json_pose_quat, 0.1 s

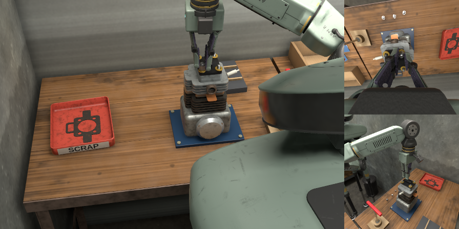R 695 -2 248, 0 0 -100, 25 97 0, 13. Base. Camera -133 288 846, 73 -19 -66, -26 -97 -2
{"arm": {"position": [0.695, -0.002, 0.248], "rotation": [0.002, 0.125, 0.992, 0.001], "gripper": 0.013}, "base": [0.000, 0.000, 0.000]}

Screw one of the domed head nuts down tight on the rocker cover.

{"arm": {"position": [0.694, -0.003, 0.248], "rotation": [0.002, 0.366, 0.931, 0.001], "gripper": 0.008}}
